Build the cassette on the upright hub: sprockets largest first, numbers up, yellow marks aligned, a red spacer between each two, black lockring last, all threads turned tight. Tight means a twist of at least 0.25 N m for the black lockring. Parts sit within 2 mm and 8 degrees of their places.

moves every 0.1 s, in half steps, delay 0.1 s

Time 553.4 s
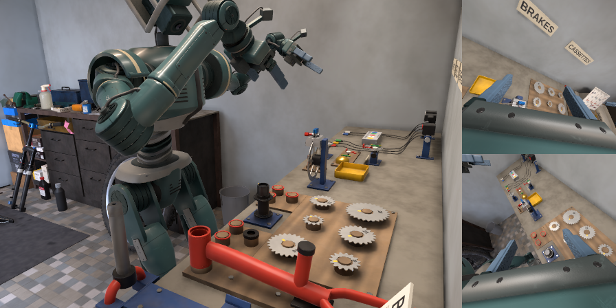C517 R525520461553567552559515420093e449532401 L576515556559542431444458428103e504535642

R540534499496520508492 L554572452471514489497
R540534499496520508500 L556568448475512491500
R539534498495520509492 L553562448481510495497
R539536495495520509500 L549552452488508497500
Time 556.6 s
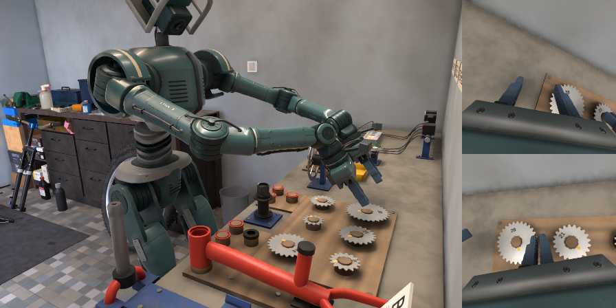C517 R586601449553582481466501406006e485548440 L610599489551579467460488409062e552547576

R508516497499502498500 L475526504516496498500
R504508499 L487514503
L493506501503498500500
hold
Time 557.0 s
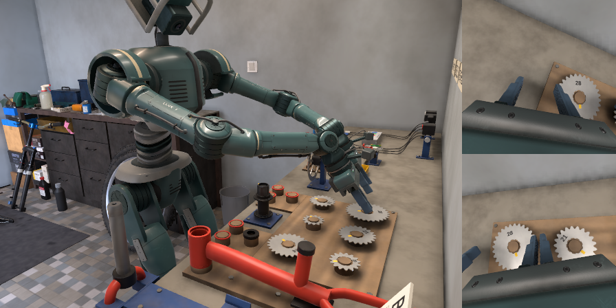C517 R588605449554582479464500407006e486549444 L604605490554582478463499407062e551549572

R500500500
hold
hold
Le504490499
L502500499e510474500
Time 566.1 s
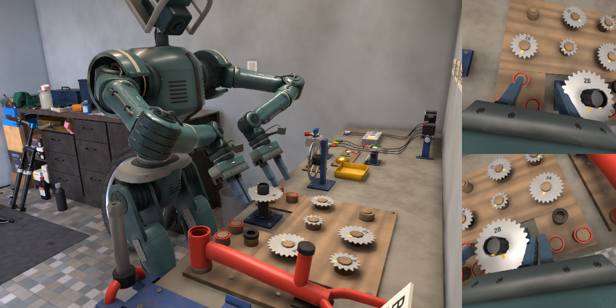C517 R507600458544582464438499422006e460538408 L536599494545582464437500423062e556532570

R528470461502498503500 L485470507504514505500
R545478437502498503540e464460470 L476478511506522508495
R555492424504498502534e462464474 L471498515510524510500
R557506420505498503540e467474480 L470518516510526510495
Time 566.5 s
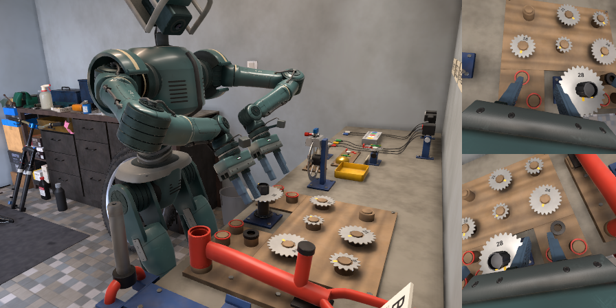C517 R513595449543583466439499421037e455532404 L534594496539584462430500429060e557527573

R558516419504498505540e476482486 L471532515509524508500
R555522421504498505540 L477536513508520507500
R547528433502498503540 L486532508505512503500
R539530446501498502536 L494524505
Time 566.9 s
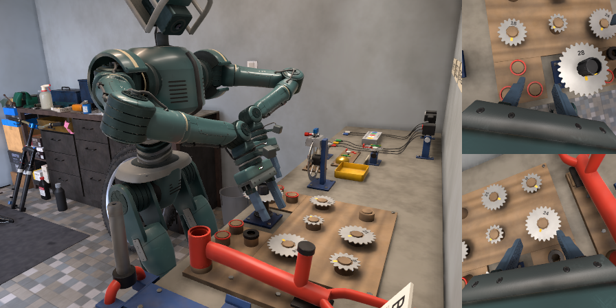C517 R525598432541586469440500420073e450528401 L528599499527589463419500442055e557527576

R526528465501498502500 L498514501501502502500
R514522482
R503514495
hold
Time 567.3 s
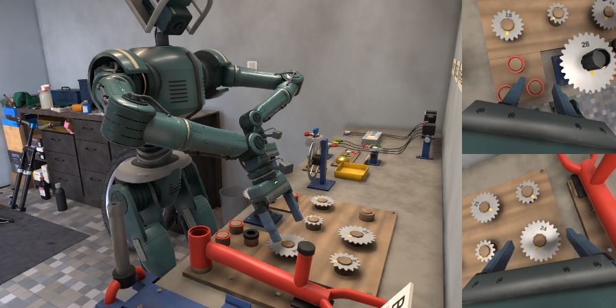C517 R530604424540587470441500419109e450530401 L527603499525589463417500444055e557529576

R500500500
hold
hold
L500514503
L499528506
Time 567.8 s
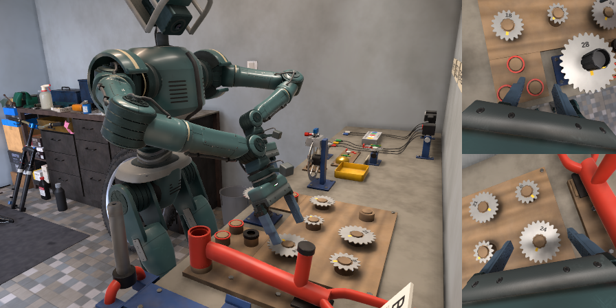C517 R531604424540587470441500419109e450530401 L527603499525589463417500444055e557529576

L499538506e498518501
L501538504e496518495
L501532504
L501520502
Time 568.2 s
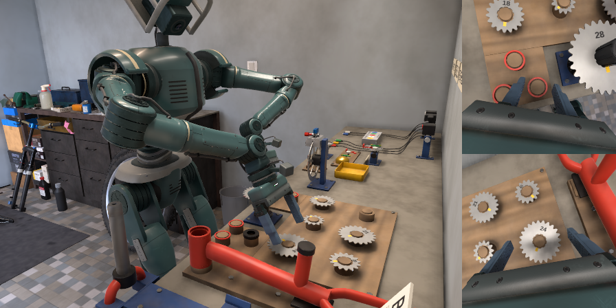C517 R530604424540587470441500419109e450530401 L527610500525589463417500444055e556533576

L500510500
hold
hold
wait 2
L500500500500500500483
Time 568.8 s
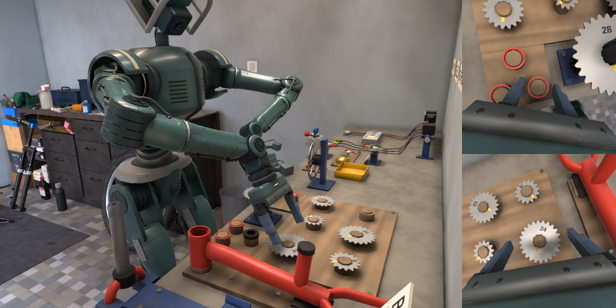C517 R531604424540587470441500419109e450530401 L527612500525589463417500444055e556534576

hold
hold
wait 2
L500500500500500500495
L500492500
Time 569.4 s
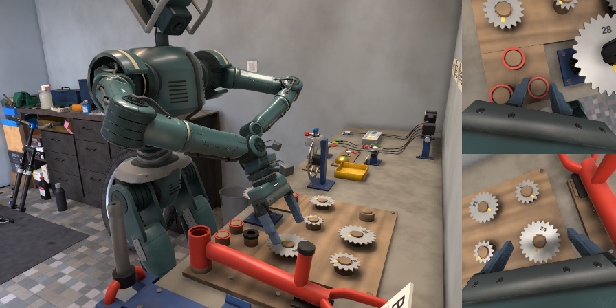C517 R530604424540587470441500419109e450530401 L527612500525589463417500444042e556534576

L500476497
L498452491
L494432479500504500500e509456485
L490420462500508500500e509448470
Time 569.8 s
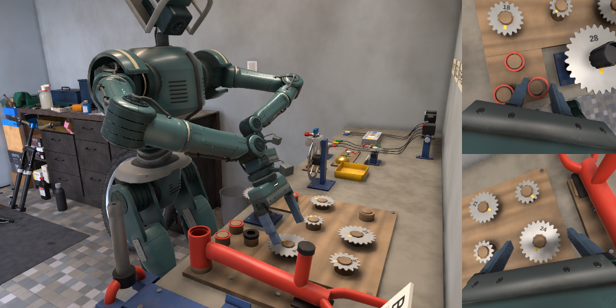C517 R531604424540587470441500419109e450530401 L527605499525589463417500444042e556532576

L485424445500512500500e506450452
L480436432500514500500e504462444
L477450422498518501500e498466433
L478468423498518501500
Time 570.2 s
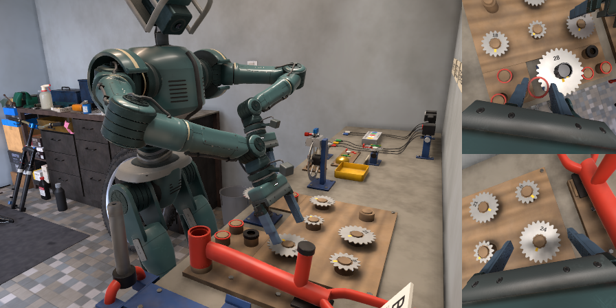C517 R531604424540587470441500419109e450530401 L523591487522589461412500452042e557522567

L480484432500516500500
L484498447500512500500
L490508467497508500500
L496510485
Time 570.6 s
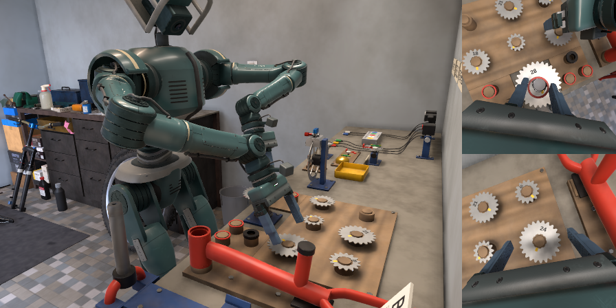C517 R530604424540587470441500419109e450530401 L519588474517589459408500462042e556519554

L499506496
L499502498500500500500
L500502500
hold
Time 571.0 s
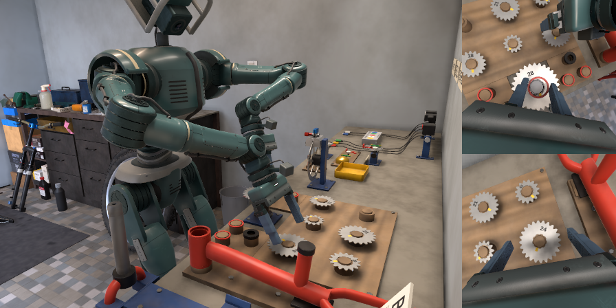C517 R531604424540587470441500419109e450530401 L519589473517589458407500462042e556521553

hold
hold
R501512502 L498504501
R502524503502500499500 L500510503
R504534505 L500512503
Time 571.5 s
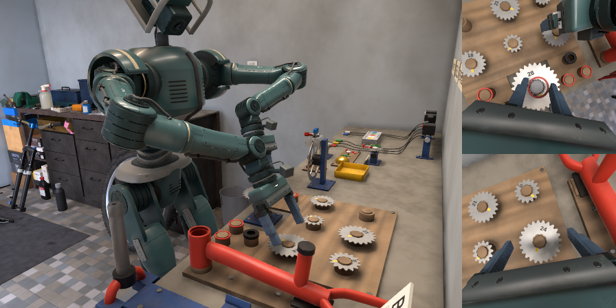C517 R531606424540587470441500419109e450530401 L519590473517589458407500462042e556521553

R504538502e511512507 L501510502
R503530500e511510507 L500510500
R501518502 L500512500
R498510501 L500514500
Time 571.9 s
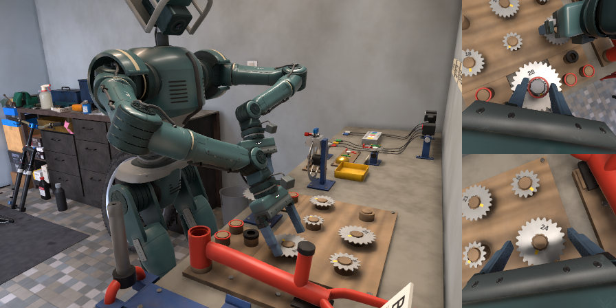C517 R531613424541587471441500419109e452533403 L519592473517589458407500462042e556522553

R500504500 L500518500
L500522500
L500522500
L500516500
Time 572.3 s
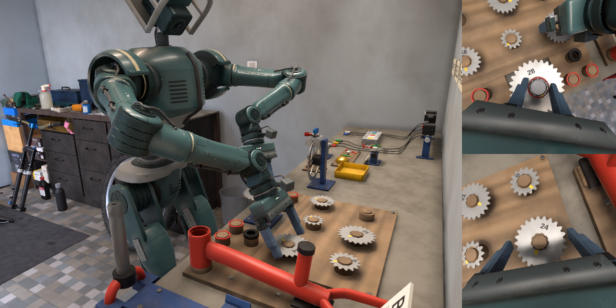C517 R531614424541587471441500419109e452534403 L519596473517589458407500462042e555525552

L500510500
hold
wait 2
R500500500500500500484 L501502502500500500510
L501502502500500500509
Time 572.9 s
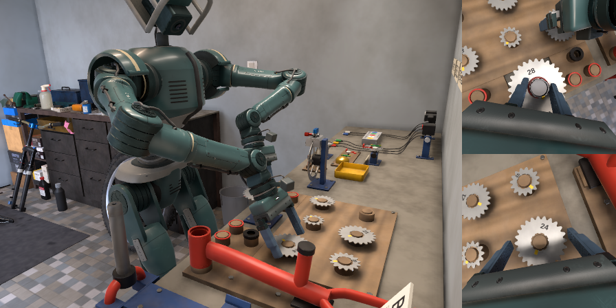C517 R531614424541587471441500419109e452534403 L519598473517589458407500462042e555527552

hold
hold
R498490501500498500500 L501492502e500486497
R499472506500498500494 L502474503
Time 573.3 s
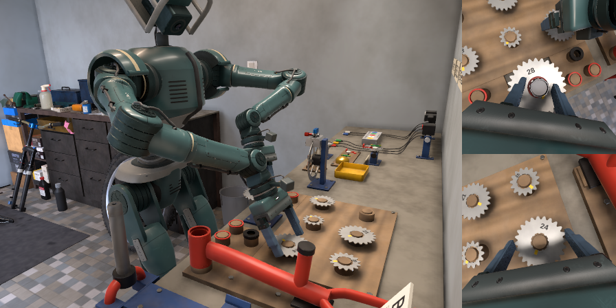C517 R531614425541587471441500419099e452534403 L519598473517589457407500463051e555527552

R496450521500492500500 L515452513500496500500
R490434543500484500500 L537440534500492500500
R488430565499476498500 L556452555500488500503
R482438580500472500500e506468498 L570480570499486498500e511478595
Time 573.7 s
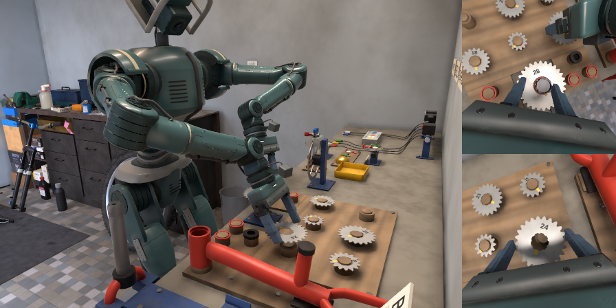C517 R530604429543586473446501416099e451530401 L523590477518589458408500460051e557520558

R481450589500470500500e515472503 L575514573499484498500e504498599
R480460594498466501500 L575538573499484498500e496510592
R480470597498466501500 L563552565500488500500e491522576
R478474598500464500500 L551558552500490500500
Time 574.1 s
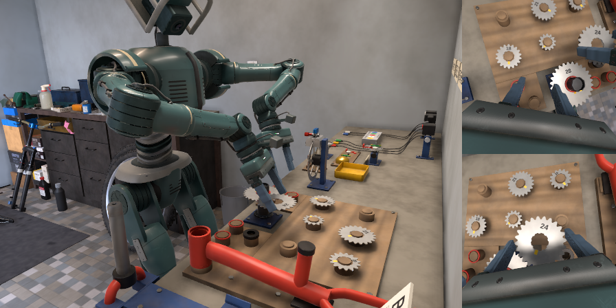C517 R527593447548586483466500406099e454525402 L538590492523588460413500450054e557519578

R480480592502466499500 L533554535502492499500
R481492583501470502500 L518544519
R486500567501478502500 L508526507
R490506543500484500500
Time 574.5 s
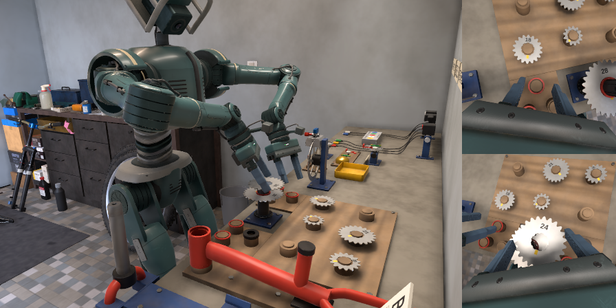C517 R522589467550586495490500401099e461524406 L545601499525589461416500445054e556524586

R496508521
R498506507
hold
hold
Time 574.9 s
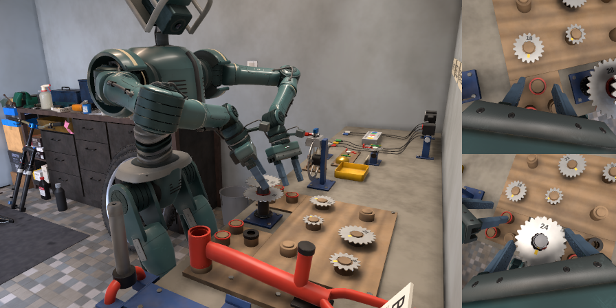C517 R521590473550586498497500400099e463525408 L546602500526589461416500445054e555525586

R500500500
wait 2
R502502499500498500500 L499514498
R502506499 L498528497
R502510499 L499538498497500500500
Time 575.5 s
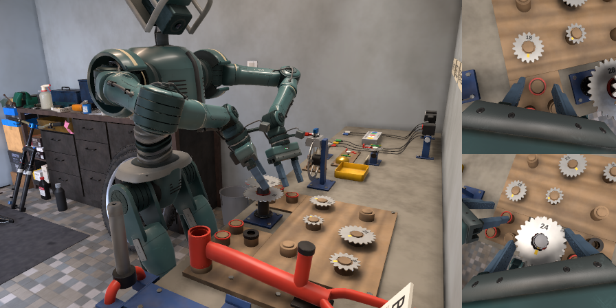C517 R521591473550586499498500400099e463525408 L546604499526589461416500445054e555526586

R500510500 L499540498e500518490
R501508502e501500502 L499532498e501514489
R500510500e503498500 L500520497
R500512500 L500510500
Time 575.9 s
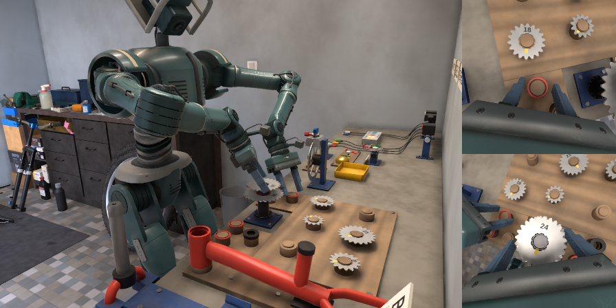C517 R522593473550586499498500400099e463527408 L545611499526588460416500445054e555530584

R498518501
R500520500 L500500500
R500520500 L500502500
R500514500
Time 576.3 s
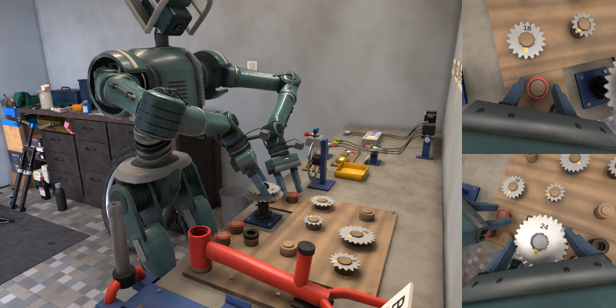C517 R521596473550586499498500400099e464528408 L545612499526588460416500445054e555531584

R500508500
R500504500
R500502500
hold
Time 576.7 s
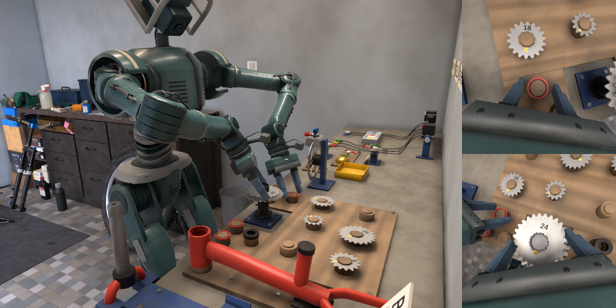C517 R522598473550587499498500400099e464530408 L545612499526588460416500445054e555531584

R500500500
hold
hold
R500500500502500499510 L500500500500500500483
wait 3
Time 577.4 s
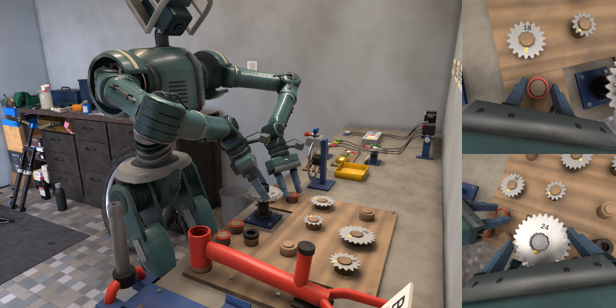C517 R522598473551586499498501400109e463530408 L545612499526588460416500445044e555531584

hold
hold
R499492498500500500497 L500490500
R495474497 L498472497
R480464480500500503479 L487450487500502500500
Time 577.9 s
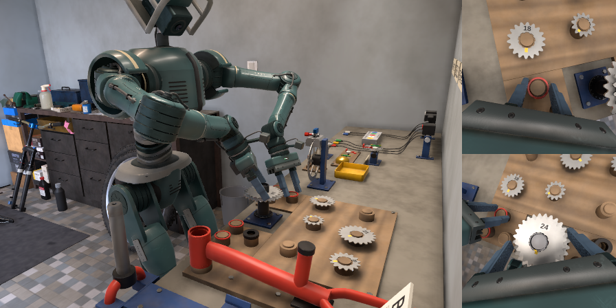C517 R521597473551586499498500400106e463530408 L545611499526588460416499445042e555531584

R454468455499500506500e446466466 L473430473500506500500
R435488437499502506471e419472454 L458424456500510500500
R429516431499502506500e405492457 L446432444500512500500
R435538439501502507477e410508466 L435446437501514502500
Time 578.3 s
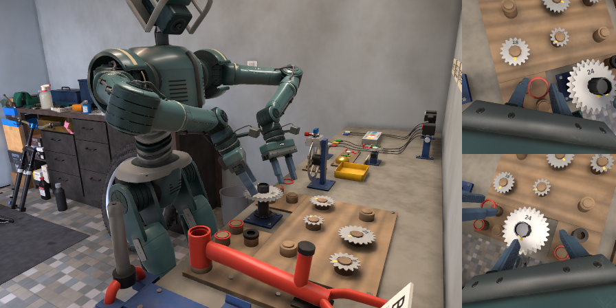C517 R511592463548588499497500400075e453524401 L539597492524588459414500449042e557524580

R447548448e426512480 L433456431500514500500
R462544464500502503493 L435470434500514500500
R478536479500502503500 L440482440500512500500e493492419
R491524492 L450496453498510501500
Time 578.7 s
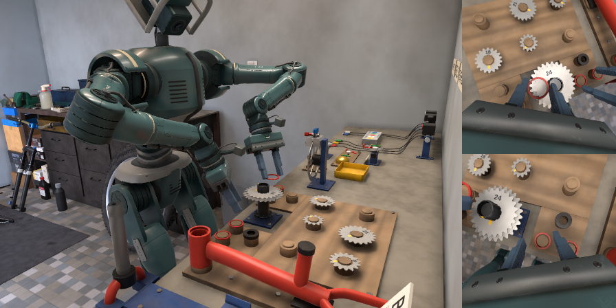C517 R500601453545589498496500400055e437526396 L525589479520588457409500459042e557521563

R499512498 L469506471498508501500
L486510485
L495506494
hold
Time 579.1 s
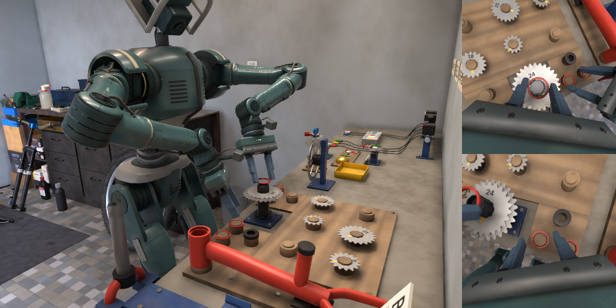C517 R500604453544590498496500400055e436527396 L519590473517588456407500463042e556521554

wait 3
L500502500
L500506500
L498508501
L498510501
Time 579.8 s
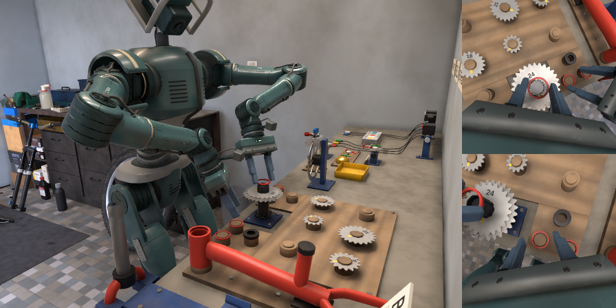C517 R500604453544590498496500400055e436527396 L519590473517588456407500463042e556522553

L500510500
L502512499
L500516500
L498518501
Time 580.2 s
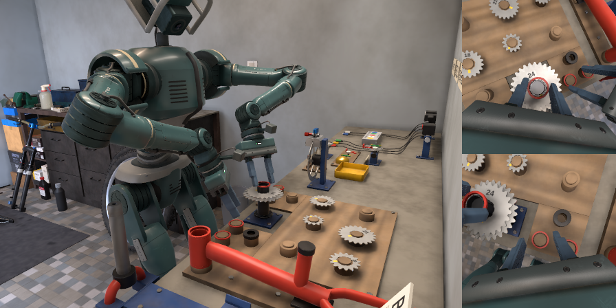C517 R500604453544590498496500400055e436527396 L519592473517588456407500463042e556524553

L500516500
L500512500
L500508500
L500506500
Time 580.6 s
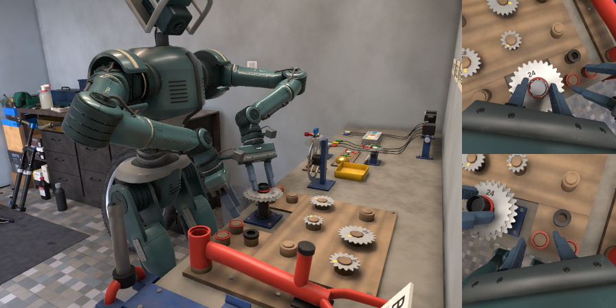C517 R500604453544590498496500400055e436527396 L519595473517588456407500463042e555526553

L500504500
hold
hold
L500502500500500500510
L500502500500500500509
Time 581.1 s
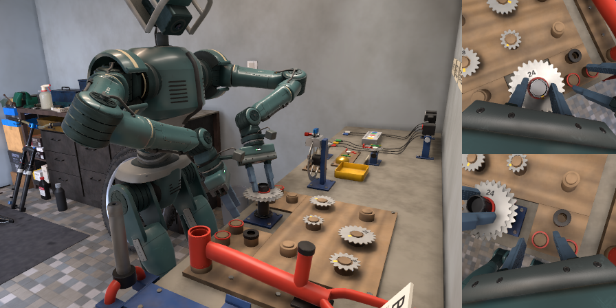C517 R500604453544590498496500400055e436527396 L519596473517588456407500463042e555527553

hold
hold
L503490498
L506470495500498500500e503476500
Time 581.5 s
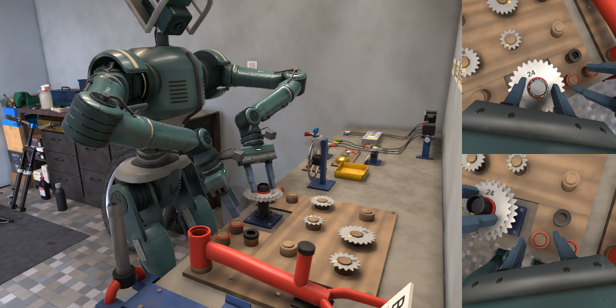C517 R500604453544590498496500400055e436527396 L519596473517588456407500463051e555527553

L525454483499492498508e502466496
L553448464499482498500e501464492
L576456448499474498517e498476484
L590474440496470498500e494486477
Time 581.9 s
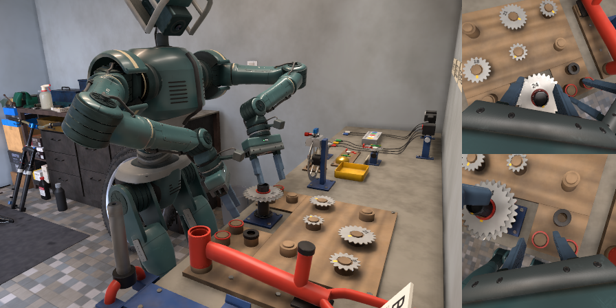C517 R500604453544590498496500400055e436528396 L527587468522587457411500455063e555521552

L594494439495470497510
L594508439496470495500
L594518439498470497509
L592526438496468495500
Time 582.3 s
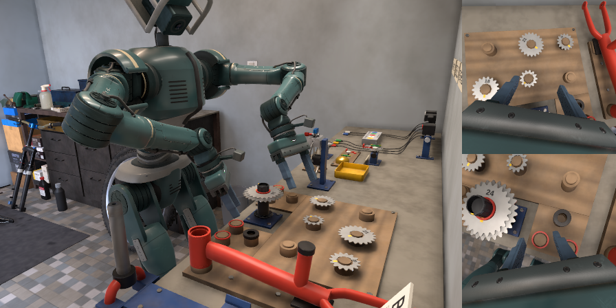C517 R500604453544590498496500400055e436527396 L547586454533586461423501436081e554520546

L590532440496470495508
L590540443496470495500
L582546449495472497506
L568552457496478498500
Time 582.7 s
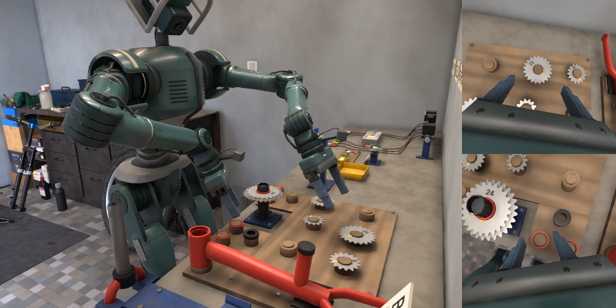C517 R500604453544590498496500400055e436527396 L566593441543584468439501420098e548527534

L551548468498484497500
L526538482498490497500
L511526491
L504514499
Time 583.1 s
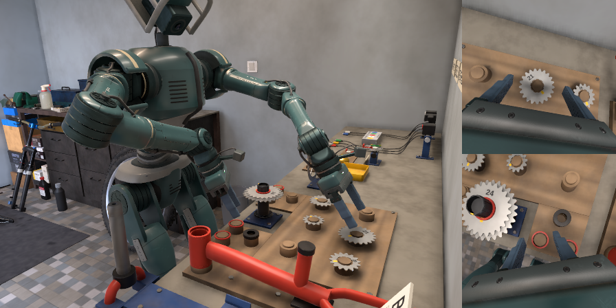C517 R500604453544590498496500400055e436527396 L574601435547583471448500415100e540534523

L500506500
hold
hold
hold
L500514497502500499500
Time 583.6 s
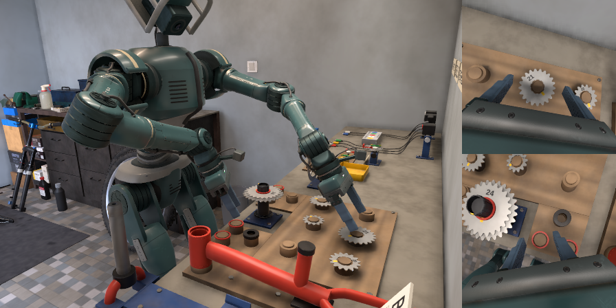C517 R500604453544590498496500400055e436527396 L575603435548583470448499415100e539536523

L503526495502502499500
L503538495
L503538498500502500500
L500532500
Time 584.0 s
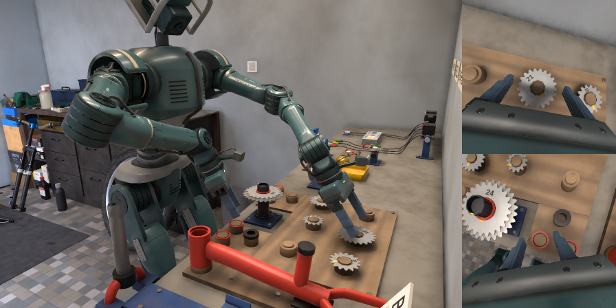C517 R500604453544590498496500400055e436527396 L576607434548583471447500415100e536538521

L500520500
L499510498
hold
L502502499
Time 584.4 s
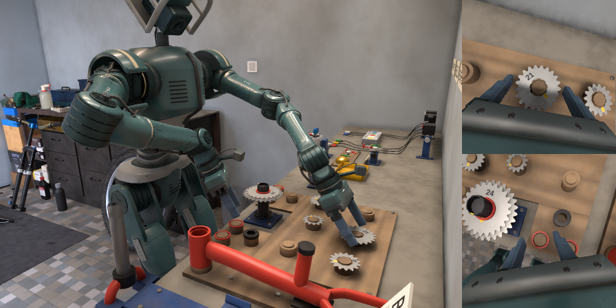C517 R500604453544590498496500400055e436527396 L575612434548583470447500415100e534541519

hold
hold
hold
L498500501500500500482
hold
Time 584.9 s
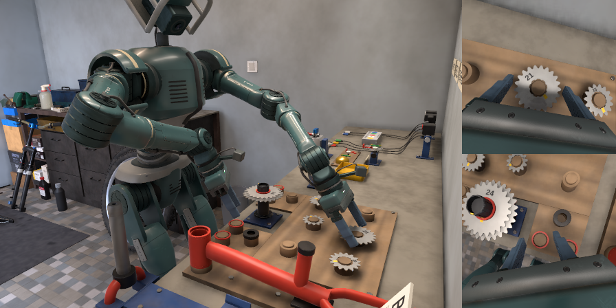C517 R500604453544590498496500400055e436527396 L576613434548583470447500415100e534542519

hold
hold
hold
L502500499500500500494
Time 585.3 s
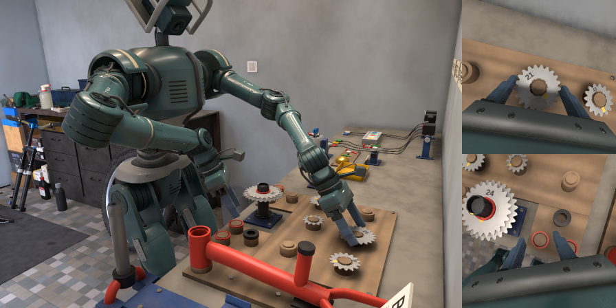C517 R500604453544590498496500400055e436527396 L575613434548583470447500415087e534542519

L498490501
L495474504500502500500
L483454511500508500500
L462440522500518500500e558448554
